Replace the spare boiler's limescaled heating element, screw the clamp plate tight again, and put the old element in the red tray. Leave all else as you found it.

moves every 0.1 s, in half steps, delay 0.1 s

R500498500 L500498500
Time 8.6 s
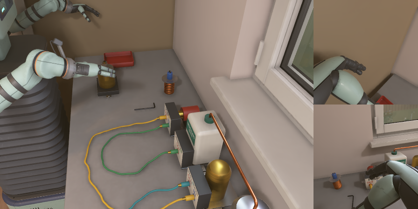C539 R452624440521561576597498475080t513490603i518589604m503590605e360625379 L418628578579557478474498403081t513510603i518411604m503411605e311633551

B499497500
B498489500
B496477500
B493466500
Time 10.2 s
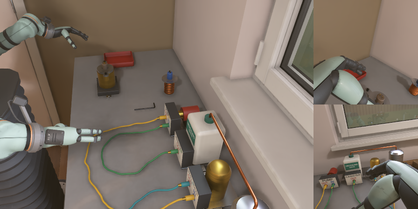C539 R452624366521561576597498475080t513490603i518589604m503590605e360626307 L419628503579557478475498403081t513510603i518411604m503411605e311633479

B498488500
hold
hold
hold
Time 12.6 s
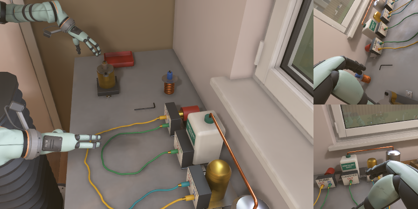C539 R452624363521561576597498475080t513490603i518589604m503590605e361625301 L429633492521597512413513547081t513510603i518411604m503410605e332604524

L498484530529534504500
L497488518518520503500
L498492506
hold
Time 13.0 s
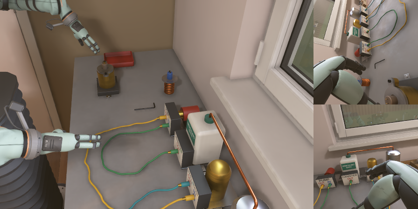C539 R452624363521561576597498475080t513490603i518589604m503590605e360625301 L429631498523594525426500567081t513510603i518411604m503410605e336592531

L500496500500500500500
hold
L498498499
Li499500500m500504500
Li498500500m500524497
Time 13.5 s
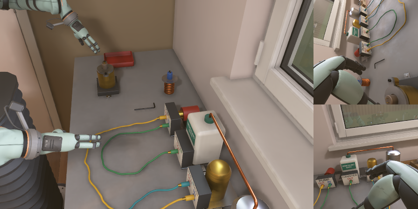C539 R452624363521561576597498475080t513490603i518589604m503590605e360625301 L429631498523594525426500567081t513510603i518411604m503410605e336592531

Li496500500m501545480
Li496500500m501544466
Lm501526463
Lm500508478
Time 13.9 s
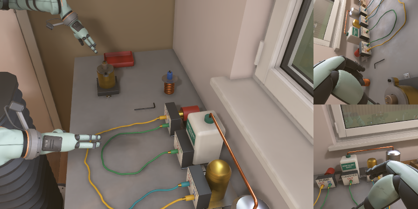C539 R452624363521561576597498475080t513490603i518589604m503590605e361625301 L429631498523594525426500567065t513510603i514411604m504454587e336592531

Lm501502490
Lm500501496
L498496499500502500500t500498501i500502501
L504498498499512502500t500493501i500507499
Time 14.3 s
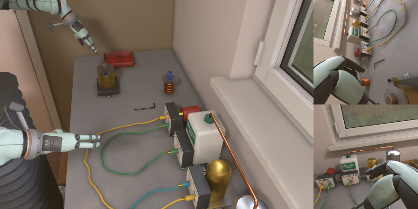C539 R452624363521561576597498475080t513490603i518589604m503590605e361625301 L429631498523594525426500567060t513511603i513412604m505463563e336592531

L508502499499522504500t500490498i500512494
L511504498500530507500t500488494i500513488
L512506497500532510500i500511488
L512506497500532510500i500510492
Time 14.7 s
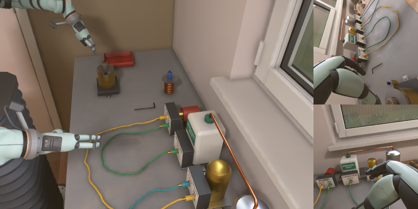C539 R452624363521561576597498475080t513490603i518589604m503590605e360625301 L431632497523595521437498577043t512501602i513426599m505463562e339590532

L512504497498532509500t497503492i501510497
L512504497500534507500t499504489i501510499
L512504497500534507500t498500488i501511500
L511504498498532509500t500493492i501505500
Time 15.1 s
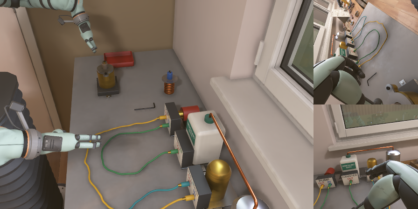C539 R452624363521561576597498475080t513490603i518589604m503590605e361625301 L434634497521596516458494591029t514493598i514439591m505463562e347590532

L511504498498532509500t501489495i501504500
L512504497498532509500t501490498i500502500
L512504497500532507500t501490499i500502500
L514504495500532507500
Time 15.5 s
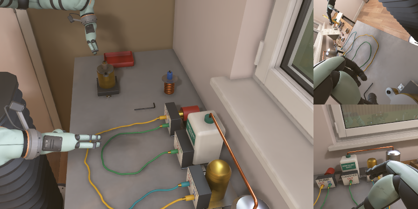C539 R452624363521562576597498475080t513490603i518589604m503590605e360625301 L436635496519598510480494598019t514485591i515445592m505464562e357591530

L512504497501532508500t500499499i501505498m500500499
L511504495500532510500t500502500i500501500m501500500
L511504495498532509500t500498500
L512504497500532507500m500500501
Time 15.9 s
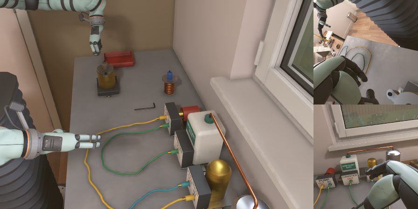C539 R452624363521561576597498475080t513490603i518589604m503590605e360625301 L440637495513599505508494599011t514479590i515448591m505464562e367591527

L512504497501532508500t501496500
L512504497501532508500t501496498i501504498m500500499
L512504497500532507500t500499500i500499500m500499500
L512508497500532507500t500499500
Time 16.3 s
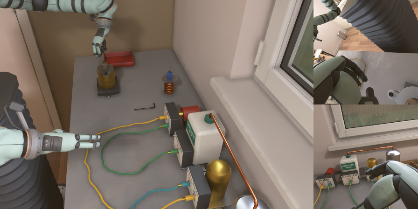C539 R452624363521562576597498475080t513490603i518589604m503590605e360625301 L442639495508600502533496594007t515475590i515448591m505464562e378590522

L512514497501532508500m500500501
L510526497501530508500
L510538497501524506500
L504540498500514503500
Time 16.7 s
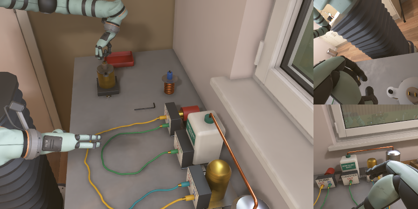C539 R452624363521561576597498475080t513490603i518589604m503590605e360625301 L445643494502600500555499584007t515474590i515446591m505463563e388590515

L498536499502506501500
L497522500500502500500
L498506499
hold
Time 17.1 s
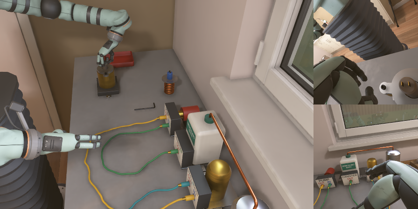C539 R452624363521561576597498475080t513490603i518589604m503590605e360625301 L446651494500600499561501580007t515474590i515446591m505463563e392593510

hold
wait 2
L497494500
hold
hold
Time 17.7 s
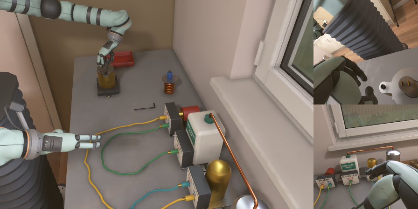C539 R453624363521561576597498475080t513490603i518589604m503590605e360625301 L446651494500600499561501580007t515474590i515446591m505463563e392593510

hold
R498500499 L498494499
R498508499e506496482 Le498506506
R497516500e510498473 Le499512512
R498518499e511506475 Le499514514
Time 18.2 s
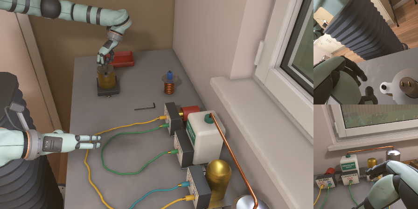C539 R452625363521561576597498475080t513490603i518589604m503590605e361625299 L446650494500600499560500580007t515474590i515446591m505463563e392594511

R498512499e509504482 L498498499
Re507498488
hold
L497496500
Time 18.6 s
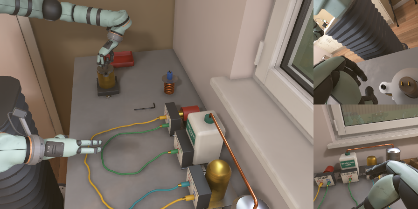C539 R453629362521562576597498475080t513490603i518589604m503590605e362626295 L446651494500600499560500580007t515474590i515446591m505463563e391596513

hold
hold
L496516499
L490534500
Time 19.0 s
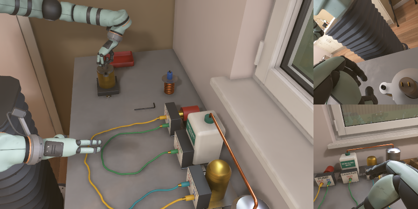C539 R452628362521561576597498475080t513490603i518589604m503590605e362625295 L446651494500600499560500580007t515474590i515446591m505463563e391596513

L490538500503500500500
L490534500
L493528500
L496522499
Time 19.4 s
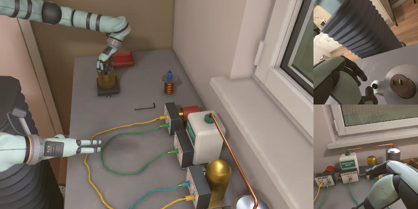C539 R452629362521561576597498475080t513490603i518589604m503590605e362625295 L444659494500600500560500580007t515474590i515446591m505463563e391600511

L497512500
hold
hold
hold
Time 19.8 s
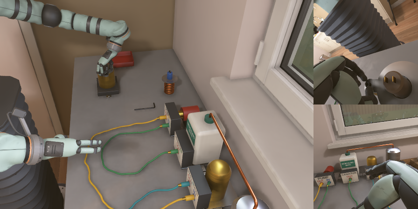C539 R452629362521561576597498475080t513490603i518589604m503590605e362625295 L444662494500600501560500580007t515474590i515446591m505463563e391602510

Lt500495500i500505500
hold
Li501505500
Lt500503500i501505500
Li501505500
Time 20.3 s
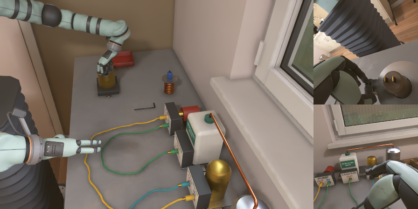C539 R452629362521561576597498475080t513490603i518589604m503590605e362625295 L444662494500600501560500580000t515470590i515451592m505463563e391602510

Lt500500499i500502498
Lt501492496i501507495m500500498
Lt501486494i502511492m500500497
Lt502487494i503512492
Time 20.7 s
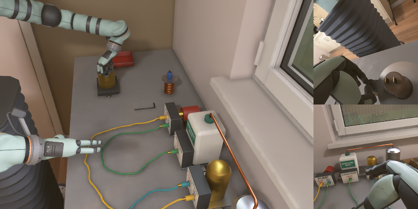C539 R452629362521561576597498475080t513490603i518589604m503590605e362625295 L444662494500600501560499580000t515471589i516453591m505463562e391602510

Lt502486493i503514491m500500497
hold
Lm500500497
hold
hold
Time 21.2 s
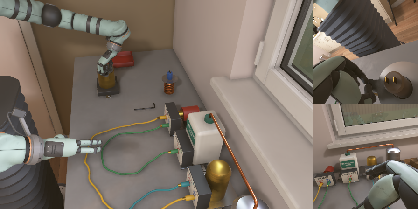C539 R452629362521561576597498475080t513490603i518589604m503590605e362625295 L444662494500600501560500580000t515470589i515453592m505463558e391602510

L500498500498452499500m500500497
L500498503498404499500
L498498503500386500500
L498498503500384500500
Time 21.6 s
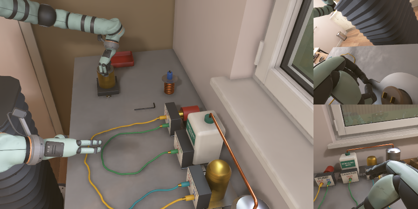C539 R452629362521561576597498475080t513490603i518589604m503590605e362625295 L444662494500600500519500598000t516470590i515453592m506463554e383603515

L498500503501382498500t501486493m500499499
L496500502501382498500
L496500502500384497500e418504524
L494500501498384499500
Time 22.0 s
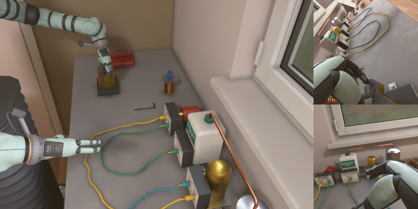C539 R452629362521561576597498475080t513490603i518589604m503590605e362625295 L444662495499600502436498577000t515470590i515453592m505462553e363605524

L494500498498386499500e449530492
L494502495500386497500
L496502495500384497500
L496502495500382497500
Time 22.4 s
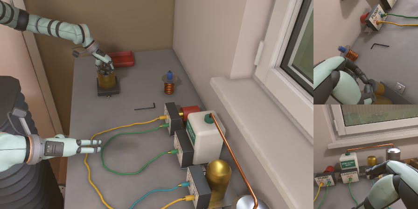C539 R452629363521562576597498475080t513490603i518589604m503590605e362625295 L444662495499600501400499502000t515470590i515453592m505462553e352611522

L496502495501382498500
L498500496501382498500
L499500494501382498500
R500498500 L499500494502392501500t501490495i502511493
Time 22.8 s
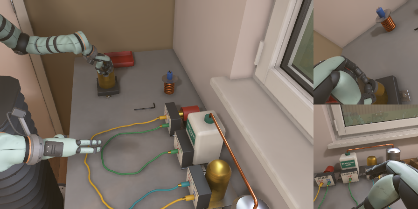C539 R452629362521561576597498475080t513490603i518589604m503590605e362625295 L443662495500600499435499424000t515470590i515453592m505462553e356630503

L499502494502432501500t501496498i501504498
L499502494t500501500i499500500
Lt500502500i498499500
Lt500503501i499498500
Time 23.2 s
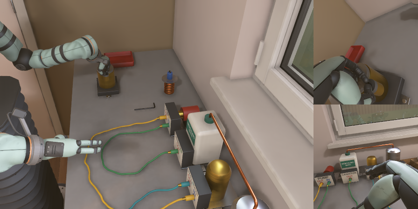C539 R453629362521561576597498475080t513490603i518589604m503590605e362625295 L443662495500600500470500404000t514469589i515452592m505462553e364637483

L497500498500498500500t500504500i500498499
Li500498500
Lt501501500i500498500
hold
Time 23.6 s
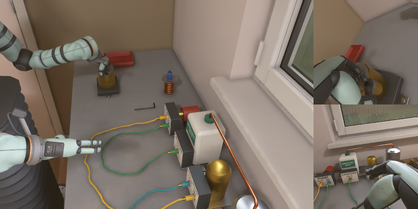C539 R453629362521561576597498475080t513490603i518589604m503590605e362625295 L443662494500600500471500404005t514473590i515449592m505462553e365637482

hold
L499496502
Lm500501503
L500496503m500501506
Lm500501506
Lt500501501m500500505
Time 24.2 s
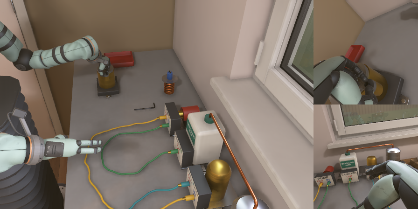C539 R453629362521561576597498475080t513490603i518589604m503590605e362625295 L444662495500600500471500404005t515473590i515448592m506464557e365637482

Lm500500504
hold
L497498500500508500500
L499498502500546500500
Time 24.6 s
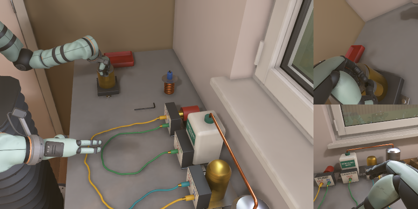C539 R452629362521561576597498475080t513490603i518589604m503590605e362625295 L444662495500600500470500404006t515474591i515448592m506464562e365637482

L498498503500584500500e450462619
L496498502498602499500
L496498502497608500500
L499496502497608500500
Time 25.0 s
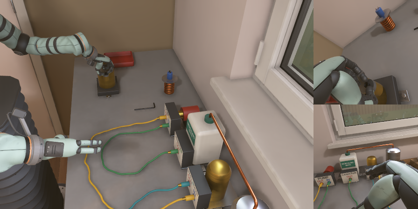C539 R452629362521561576597498475080t513490603i518589604m503590605e362625295 L444662495499600501421500439006t515474591i515448592m506464562e356630502

L499496502497608500500
L500496500497608500500
L502496501498606499500
L502496504498606499500
